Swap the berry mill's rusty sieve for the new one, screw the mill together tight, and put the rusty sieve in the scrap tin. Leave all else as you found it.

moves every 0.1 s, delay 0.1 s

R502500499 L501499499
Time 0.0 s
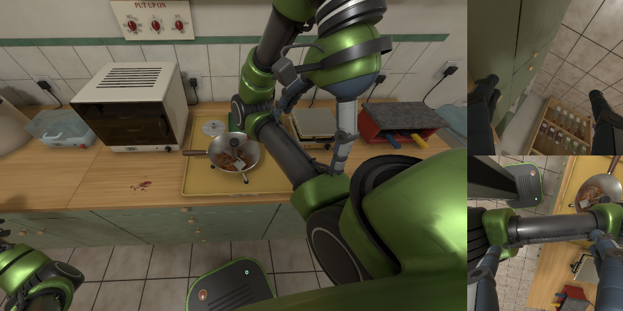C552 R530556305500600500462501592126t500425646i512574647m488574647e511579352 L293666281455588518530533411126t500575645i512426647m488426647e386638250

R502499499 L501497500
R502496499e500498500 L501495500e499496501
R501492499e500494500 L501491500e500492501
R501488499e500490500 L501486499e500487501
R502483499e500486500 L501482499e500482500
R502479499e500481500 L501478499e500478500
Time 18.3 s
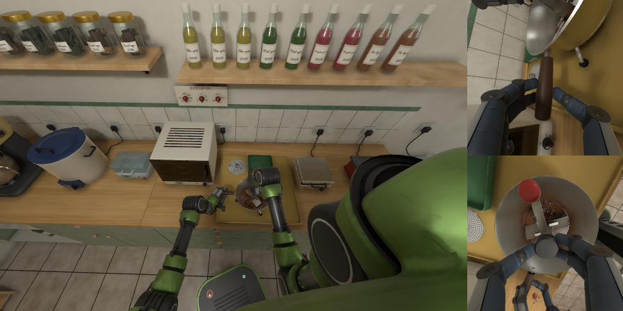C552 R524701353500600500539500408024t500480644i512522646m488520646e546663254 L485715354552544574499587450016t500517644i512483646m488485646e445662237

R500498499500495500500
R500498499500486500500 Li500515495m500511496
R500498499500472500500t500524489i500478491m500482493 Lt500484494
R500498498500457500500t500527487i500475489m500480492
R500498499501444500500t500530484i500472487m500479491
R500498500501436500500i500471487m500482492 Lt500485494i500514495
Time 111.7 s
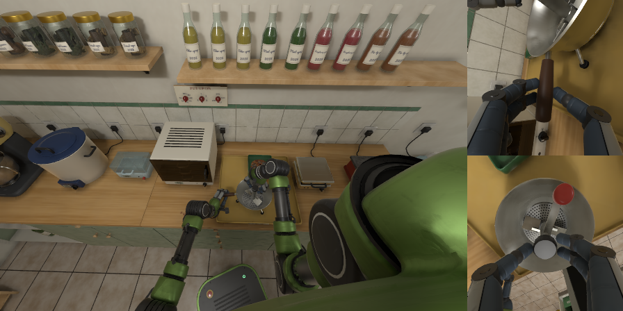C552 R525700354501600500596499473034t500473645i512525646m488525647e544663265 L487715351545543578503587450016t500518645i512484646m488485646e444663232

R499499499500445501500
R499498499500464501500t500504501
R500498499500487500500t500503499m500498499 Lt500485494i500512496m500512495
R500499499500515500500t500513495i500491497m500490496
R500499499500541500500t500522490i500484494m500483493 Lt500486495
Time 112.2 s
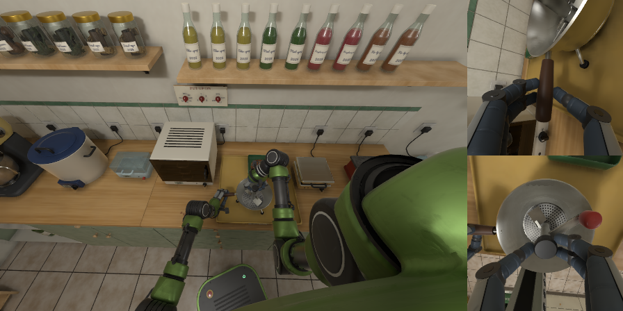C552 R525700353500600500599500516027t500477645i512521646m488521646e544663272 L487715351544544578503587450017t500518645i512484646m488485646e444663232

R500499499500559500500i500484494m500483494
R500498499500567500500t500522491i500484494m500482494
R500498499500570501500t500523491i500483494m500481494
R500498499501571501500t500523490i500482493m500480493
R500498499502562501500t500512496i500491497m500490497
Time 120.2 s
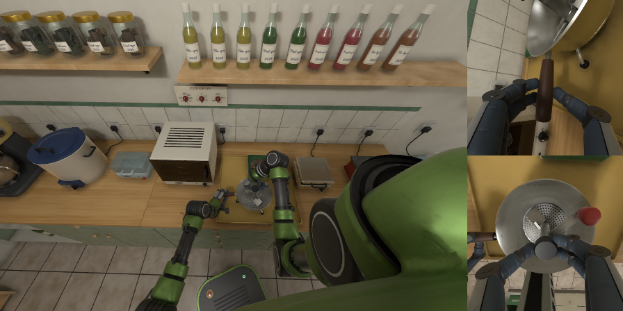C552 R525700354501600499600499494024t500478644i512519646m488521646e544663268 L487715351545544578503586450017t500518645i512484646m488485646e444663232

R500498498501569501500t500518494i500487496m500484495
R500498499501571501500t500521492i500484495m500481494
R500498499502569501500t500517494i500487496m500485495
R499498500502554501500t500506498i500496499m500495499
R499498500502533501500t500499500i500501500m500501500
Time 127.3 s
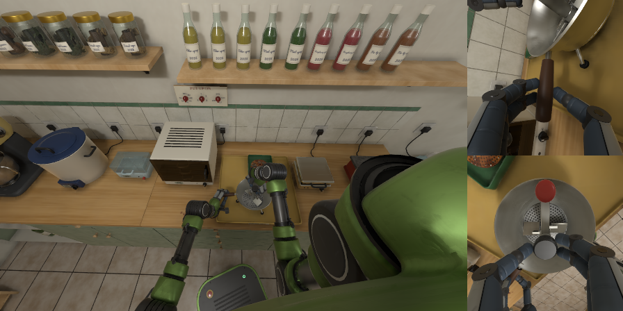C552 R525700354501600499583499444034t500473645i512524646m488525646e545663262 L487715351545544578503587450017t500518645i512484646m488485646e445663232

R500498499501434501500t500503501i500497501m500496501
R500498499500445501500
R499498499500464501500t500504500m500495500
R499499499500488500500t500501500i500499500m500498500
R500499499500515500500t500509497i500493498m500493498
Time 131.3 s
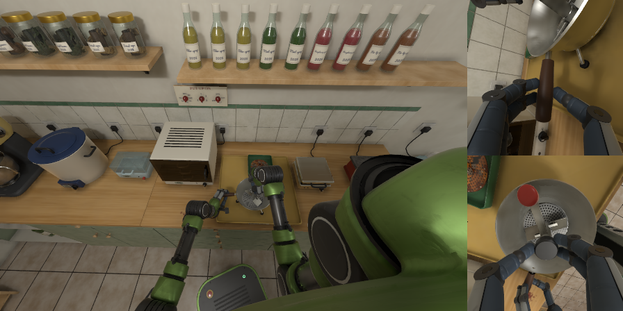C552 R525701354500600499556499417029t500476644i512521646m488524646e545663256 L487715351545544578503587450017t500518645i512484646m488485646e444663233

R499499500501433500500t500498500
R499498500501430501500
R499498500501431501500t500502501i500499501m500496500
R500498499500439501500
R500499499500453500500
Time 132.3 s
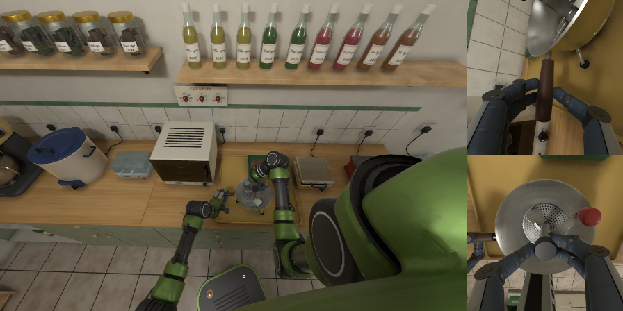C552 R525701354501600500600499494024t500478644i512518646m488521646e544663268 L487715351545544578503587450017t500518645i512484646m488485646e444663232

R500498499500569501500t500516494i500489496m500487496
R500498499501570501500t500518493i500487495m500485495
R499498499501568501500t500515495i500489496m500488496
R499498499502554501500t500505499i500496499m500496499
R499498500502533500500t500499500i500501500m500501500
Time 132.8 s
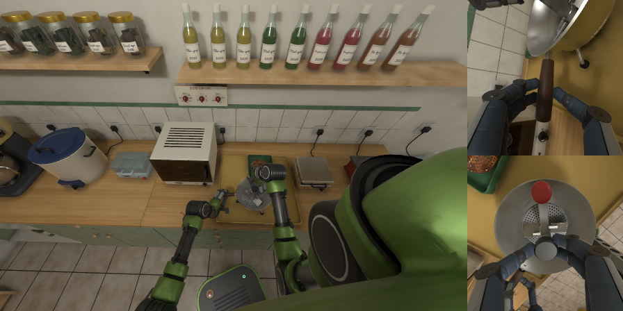C552 R525701354500600499551499414025t500478644i512519646m488521646e545663256 L487715351544544578503587450017t500518645i512484646m488485646e444663232

R499498499502497500500t500497500i500502500m500502500
R499499499501464500500t500496500i500503500m500503500
R499499499500441500500
R499499500500432500500i500502500m500502500
R499499500501430500500i500501500
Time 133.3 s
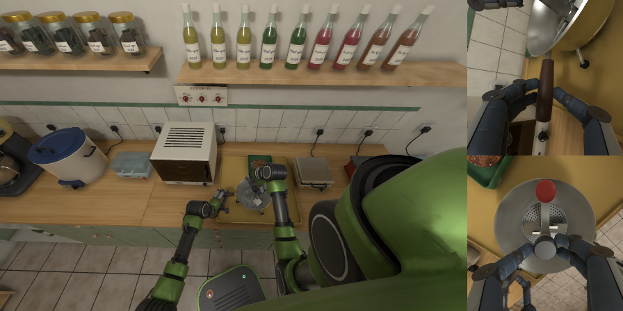C552 R525701354501600499583499445032t500474644i512522646m488525646e545663260 L487715351545544578503587450017t500518645i512484646m488485646e445663232

R500499500501431501500t500502501i500498500m500496500
R500498499500440501500t500503501
R500498499500453501500
R499498499500476500500t500501500i500501500m500501500
R499499498500500500500t500512496i500492498m500491498
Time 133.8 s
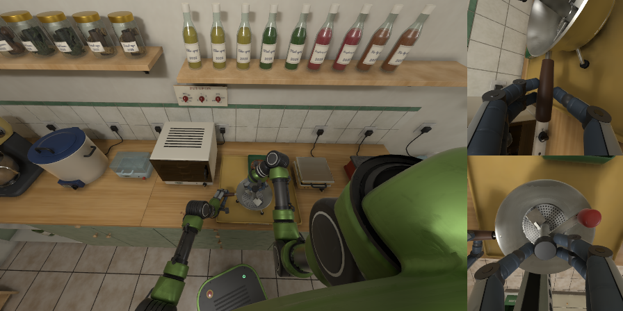C552 R525700354500600500598500521029t500476646i512521646m488522647e544663272 L487715351545544578503586450017t500518645i512484646m488485646e444663232

R500499498500529500500t500524489i500482493m500482493
R501500498500551500500t500530485i500476490m500475490
R501499499500564500500t500526488i500480492m500477491
R500498498500569501500m500477491
R500498498501571501500t500524489i500482493
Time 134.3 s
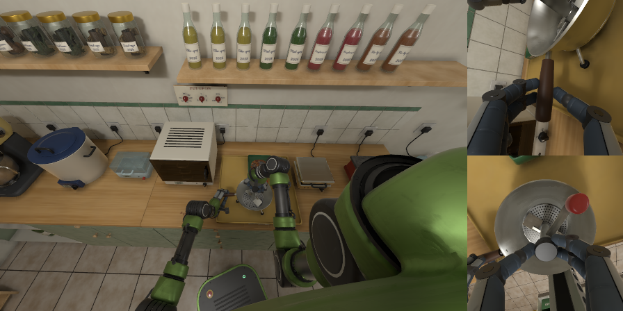C552 R525701354501600499590498456023t500479644i512517645m488521646e544663262 L487715351545544578503587450017t500518645i512484646m488485646e444663232

R499498499502568501500t500524490i500483494m500478492
R499498500502548501500t500523490
R498498500502526501500
Rt500522491i500483494
R498498500t500521491i500484494m500479492
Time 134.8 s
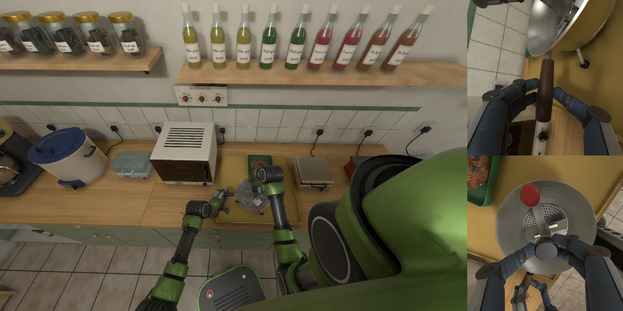C552 R525701354500600499547499412023t500479644i512518645m488522646e546663255 L487715351544544578503587450017t500518645i512484646m488485646e444663232

hold
Rt500520492
R499498500501504501500t500511497i500492498m500489497
R499498499501510501500t500501500i500499500m500499500
R499498499501499500500t500499500i500501500m500501500
R498499498501474500500t500498500i500502500m500503500
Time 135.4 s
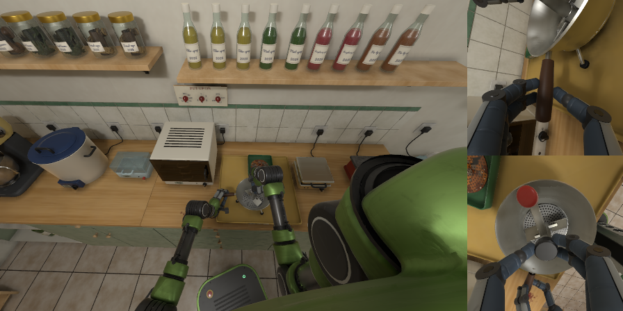C552 R525701354500600499542499409026t500478645i512519646m488523646e546663255 L487715351544544578503587450017t500518645i512484646m488485646e444663232

R498499498501450500500t500497500i500503500m500503500
R499499498501436500500
R499499499501431501500t500499499
R499498499500429501500
R499498499500435501500t500503501i500498500m500495500
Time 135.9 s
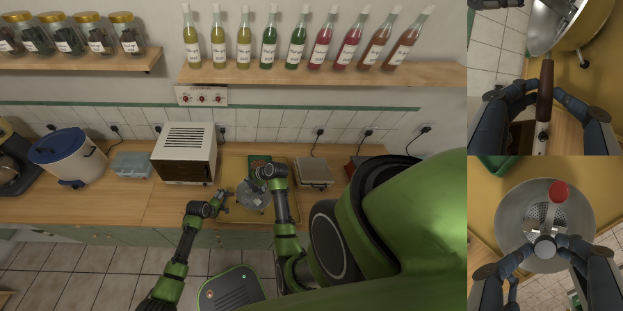C552 R525701353501600500593499463032t500475644i512522646m488526646e544663264 L487715351545544578503587450017t500518645i512484646m488485646e445663232

R499498498500445501500t500502501
R500499498500465501500i500501500
R500499498500488500500t500499500i500499500m500499500
R500499499500515500500t500512496i500490497m500491497
R500499499500540500500t500524490i500480493m500482493
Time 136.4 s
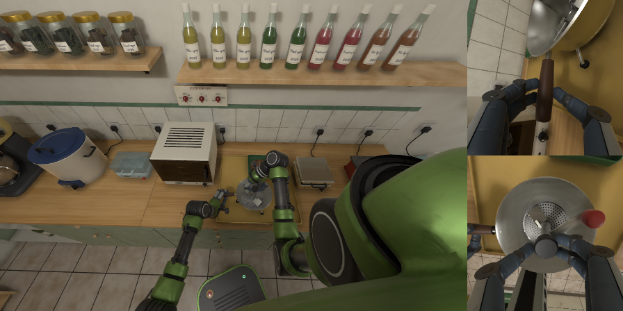C552 R525701353500600500598500519029t500476645i512523646m488522647e544663271 L487715351545544578503586450017t500518645i512484646m488485646e444663232

R500499499500558500500t500531484i500474489m500475489
R500499499500567500500t500528486i500477491m500478491
R500498499501570500500t500527487
R500498499501571500500t500526488m500479492
R500498499502559501500i500478492
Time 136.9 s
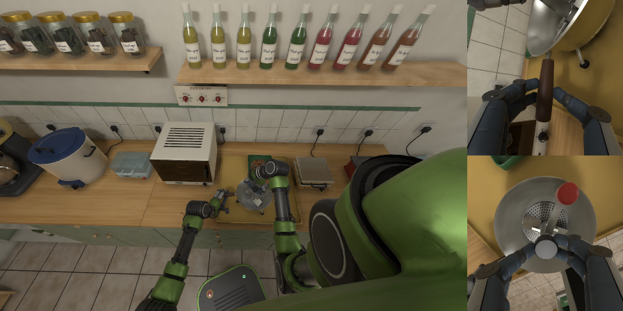C552 R525701353501600499579498438023t500479644i512520646m488519645e545663257 L487715351545544578503587450017t500518645i512484646m488485646e445663232

R499498499502536501500t500525488i500479492m500480492
R499497499502516501500t500525489
hold
hold
hold
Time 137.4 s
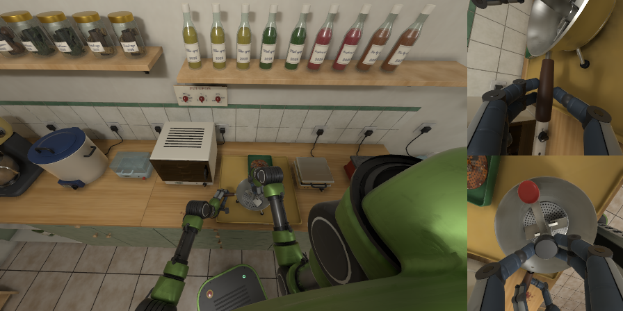C552 R525701353500600499546500411023t500479644i512520646m488519646e546663254 L487715351545544578503586450017t500518645i512484646m488485646e444663232

Rt500524490m500480493
R500498499
R500498499501499500500t500512496i500489497m500490497
R500498499501497500500t500500499i500499500m500499500
R500498499500486500500t500499500i500501500m500501500
R500499498500467500500t500498500i500502500m500503500
R499499498500451500500t500497500i500503500m500504500
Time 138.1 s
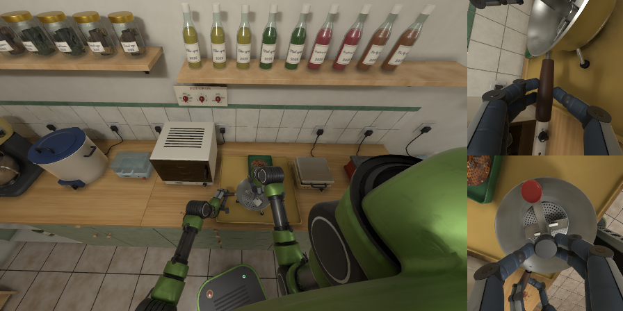C552 R525701353500600500560500420028t500477644i512522646m488521646e545663256 L487715351545544578503587450017t500518645i512484646m488485646e445663233

R500499498500442500500
R499499498501439500500
R500499499501438500500i500502500m500502500
R499499499500442501500t500506501i500496500m500496500
R500499499500449501500t500509501
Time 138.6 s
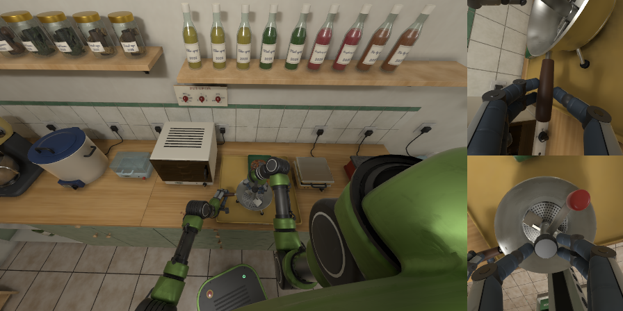C552 R525701353501600500600500494032t500475644i512525646m488525646e544663267 L487715351545544578503587450017t500518645i512484646m488485646e444663232

R500499498500464500500
R500499498500483500500t500498500i500501500m500499500
R500499498499506500500t500512495i500490497m500491497
R500499499499528500500t500524488i500480493m500481493
R500499499500543500500t500534481i500472488m500473488
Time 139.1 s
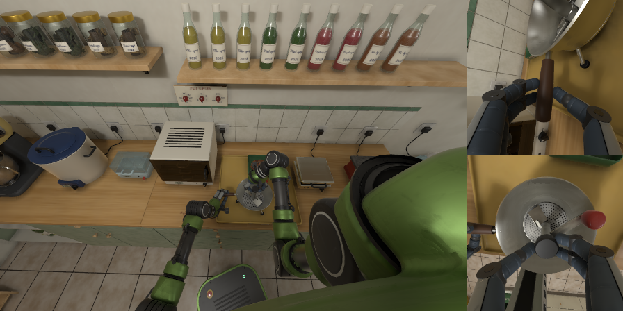C552 R525701352500600500599500512024t500479645i512521646m488521646e544663270 L487715351545544578503587450017t500518645i512484646m488485646e444663232

R500498499500551500500t500532482i500474489m500475489
R500498499501554500500t500532483m500475490
R500498499501554501500
R500497498501545501500i500474489
R500497498501528501500
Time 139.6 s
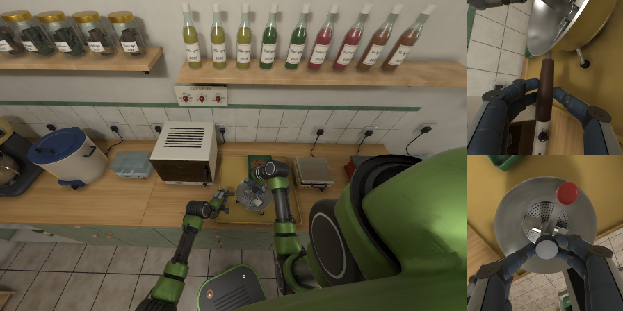C552 R525701353500600499582499442023t500480644i512520646m488520646e545663259 L487715351545544578503587450017t500518645i512484646m488485646e445663232

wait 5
Lt500486495
R500496499
hold
hold
R500496499501519500500
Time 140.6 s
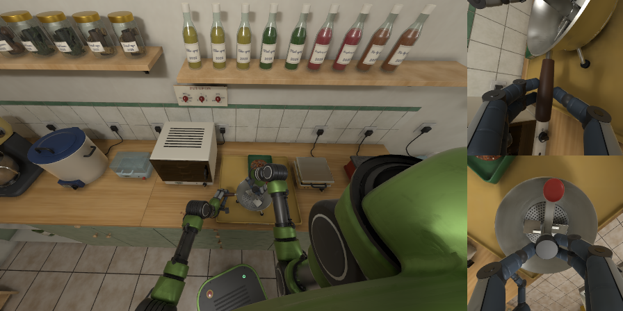C552 R525701352500600499575499434023t500480644i512520646m488520646e545663257 L487715351545544578503587450017t500518645i512484646m488485646e444663232

R500496499501535500500
R500496499501533501500
hold
hold
Rm500473488
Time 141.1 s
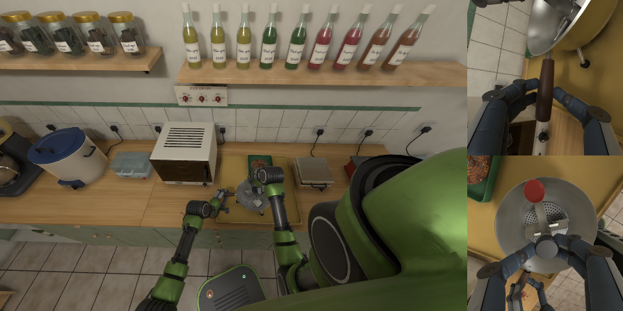C552 R525701353500600499550500413023t500481644i512520646m488521646e546663254 L487715351545544578503587450017t500518645i512484646m488485646e444663232

hold
hold
R499496499501509500500
R499496499501516500500
R499496499501515500500
R500496499501510500500
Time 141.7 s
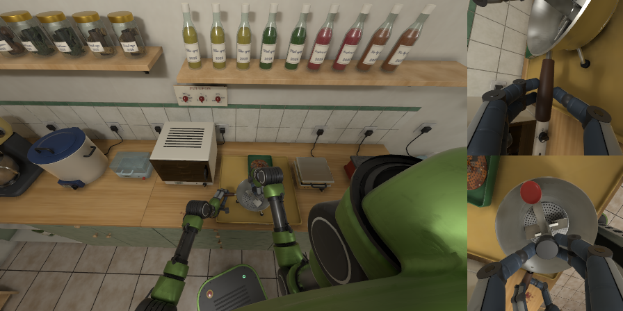C552 R525701353500600500542500409023t500481644i512520646m488522646e546663253 L487715351544544578503587450017t500518645i512484646m488484646e444663232

hold
hold
hold
R499497498500499500500t500524489i500482493m500477491 Lt500487496i500512496
R499497498500494500500t500508497i500494498m500492498
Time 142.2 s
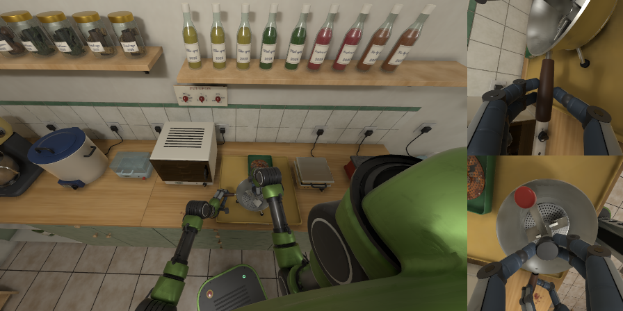C552 R525701353500600500536500407023t500481644i512519646m488522646e546662253 L487715351544544578503586450017t500518645i512484646m488485646e444663232

R499498498500480500500t500499500i500501500m500501500
R499498497500465500500t500498500i500502500m500502500
R499498497500454500500t500497500i500502500m500503500 Lt500488496i500511496m500511495
R499498497500450500500t500497500i500503500m500504500 Lt500489496i500510496
R499499498500448500500i500502499m500503500
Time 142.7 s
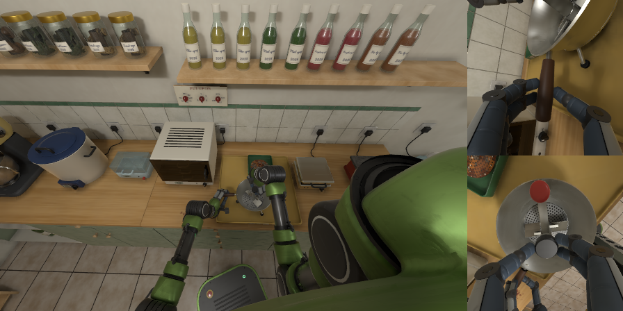C552 R525700353501600500571499429030t500477644i512523647m488525647e545663257 L487715351545544578503587450017t500518645i512484646m488485646e444663232

R499500498500449500500t500498501i500496500m500495500 Li500510497m500510496
R499500498500452501500t500498501m500489500
R500499498500459501500 Lt500488496i500510496m500511495
Rt500506499i500496499m500497499
R499499499500493500500t500520493i500486495m500490495
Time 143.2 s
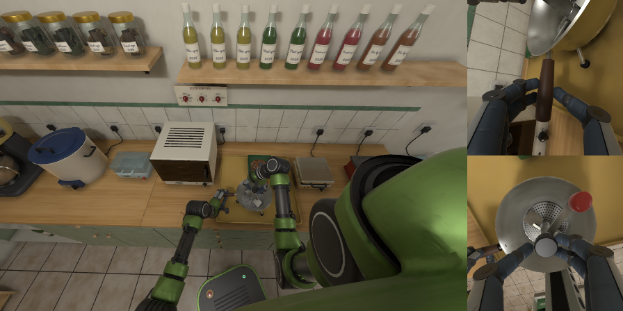C552 R525700352500600500600500491030t500474645i512523647m488519647e544663266 L487715351544544578503586450017t500518645i512484646m488485646e444663232

R499499500500508500500t500531485i500476490m500481490
R499499500500516500500i500475489m500480490 Lt500487496i500511496m500512495
R500498500500514500500t500527488i500474490m500480492
Rt500529486i500471488m500478491
Rt500530485i500471487m500477490
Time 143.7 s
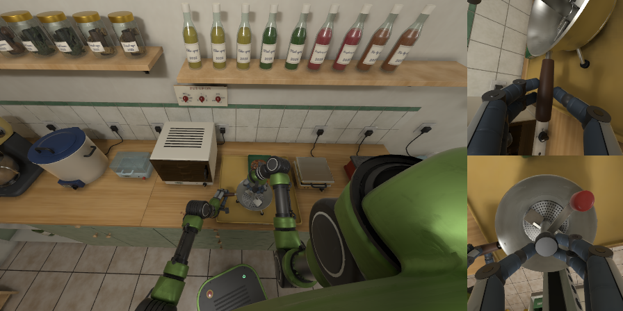C552 R525701352500600500598500481023t500480643i512522646m488518645e544663264 L487715351545544578503586450017t500518645i512484646m488485646e445663232

hold
hold
R500498499500520500500 Lt500489496m500511495
R500498499500535500500
R500497499501533500500 Li500510497m500511496
R501497500501520500500i500470487m500482492
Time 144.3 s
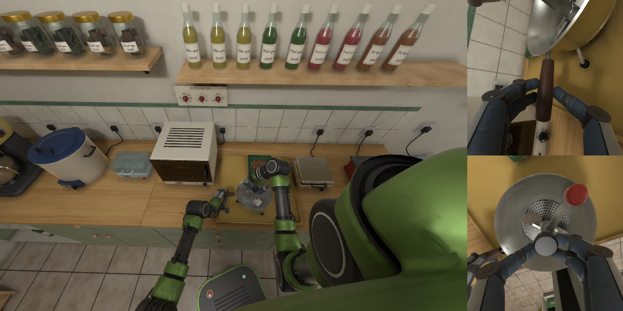C552 R524700352500600499591500459019t500480643i512522646m488511643e545663260 L487715351545544578503587450017t500518645i512484646m488484646e445663232

Ri500469486m500491496
Rt500529485i500468486m500497500
Lt500490496
Lt500491497
R502499501501500500500t500515494i500482494m500498499
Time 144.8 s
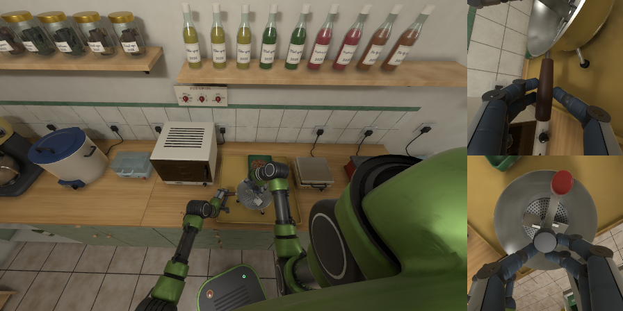C552 R524700352500600499586500449016t500482643i512523647m488506642e545663259 L487714351545543578503587450017t500518645i512483646m488484646e445663233

R502499501501498500500t500499500i500499500m500499499
R502499501501495500500t500498500i500501500m500501499
R502499501500491500500t500497500i500502500m500503500
R502499501500489500500t500498500i500504500m500504501 Lt500491497i500509497m500509496
R502499501500488500500t500495501i500505500m500514503
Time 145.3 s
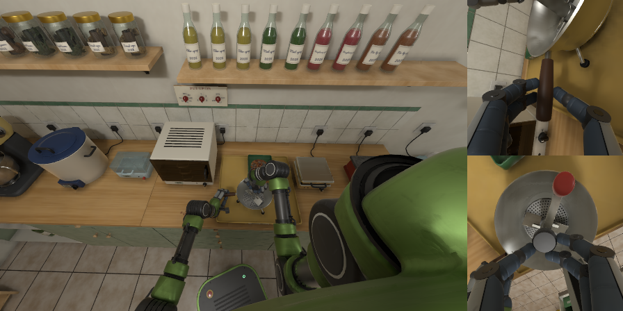C552 R524700352500600500590500457021t500477644i512525647m488506641e544663261 L487715351545544578503586450017t500519645i512484646m488485646e445663233

R502499502500488500500t500493501i500503500m500521505
R502500502500487500500t500493501m500525505
R500500500500482500500t500507501i500490499m500508503
R500500499500474500500t500506499i500494498m500496500
R499499499500476500500t500520494i500485496m500480496
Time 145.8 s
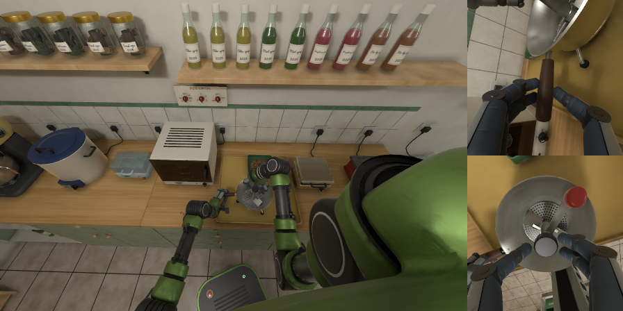C552 R525700353500600500598500480031t500477645i512523647m488526646e544663265 L487715351545544578503586450017t500519645i512484646m488485646e444663232

R499499499500487500500t500499500i500501500m500495500
R499499499500501500500t500499501i500500501m500502501
R500498498500513500500t500512496i500489497m500493498
R500499498500515500500t500526488i500478492m500482493
R500499498500511500500t500529486i500477491m500478491
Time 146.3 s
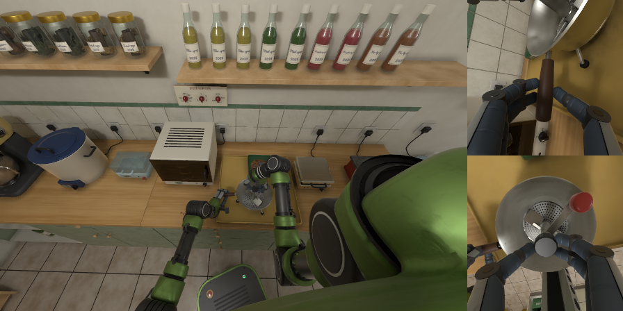C552 R525700353500600500598500480025t500479644i512521646m488519646e544663265 L487715351545544578503587450017t500519645i512484646m488484646e444663232

R500499499t500530485i500476490m500478491
Rt500530485i500474489m500478491
hold
hold
R501498499501497500500t500516494i500486496m500489496 Lt500495498i500505498m500505498
R501498499501494500500t500499500i500499500m500500501 Lt500500499i500501500m500501500
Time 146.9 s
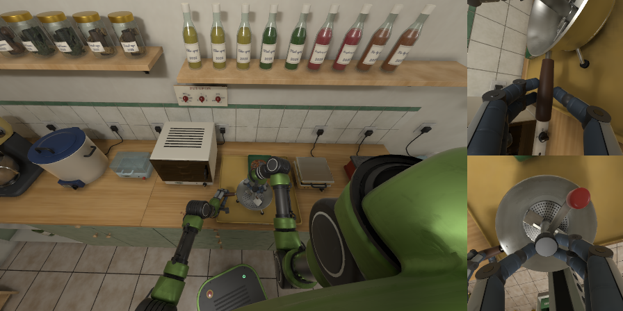C552 R525700353500600500597500478023t500480644i512522646m488518645e544663264 L487715351545544578503587450018t500519645i512484646m488484646e444663232

R500498499500491499500t500499500i500501500m500502500 Lt500502500i500498500m500498500
R500499499500490499500t500498500i500503500m500503500 Lt500503500i500497500m500497500
Rt500498500i500504500m500504500 Lt500503500i500496500m500496500
R500498499500496500500t500493500i500508500m500510500 Lt500508500i500491500m500491500
R500494499t500490501m500510500 Lt500511500i500488500m500488500
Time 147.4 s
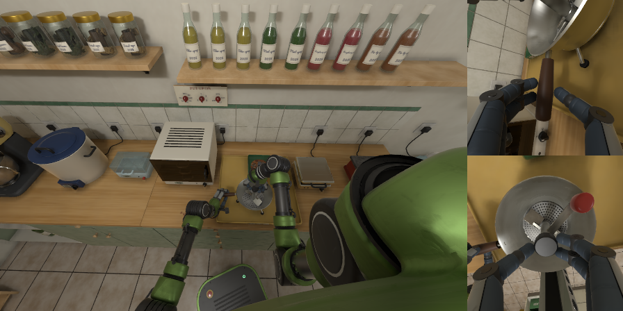C552 R525700353500600500599500488033t500475644i512526647m488523646e544663266 L487715351544544578503587450027t500523645i512479646m488480646e444663232

R500489498t500493501m500508500 L500499498m500489500
R501482497501500500500 L498498496i500493500
R503475495m500501501 L496496493
R507468491503501500500 L493492486
R510463486504501500500 L489489480
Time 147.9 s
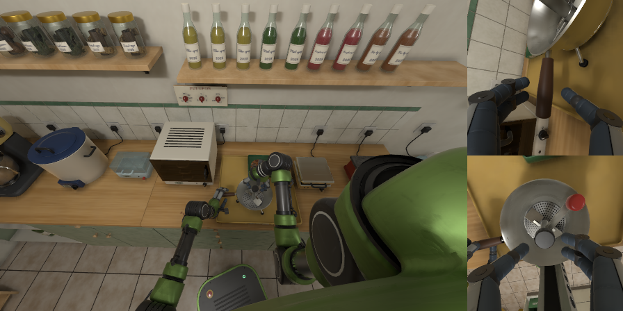C552 R526692352500600502599500489046t500468645i512531647m488531647e544663266 L486714349544544578503586450047t500533645i512469646m488469646e444663230

R513460482506500501500 L485485473
R514460481506500501500 L483483468
R513466483505500500500 L484483470
R510473487504501500500 L487486476
R506484493 L492492486
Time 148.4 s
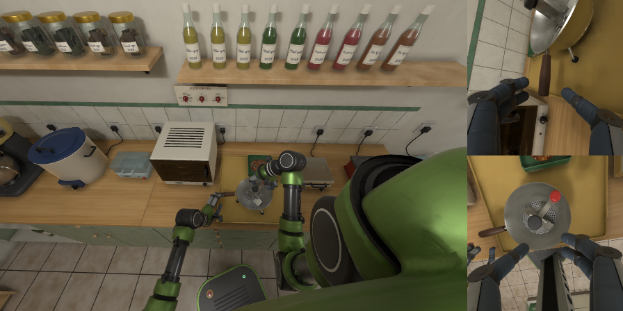C552 R531677346499600510599502488046t500468645i512531647m488531647e544663263 L480707338544544578503586450047t500533645i512469646m488469646e442663218

R503492497 L496496494
hold
R500499499
hold
L500499498
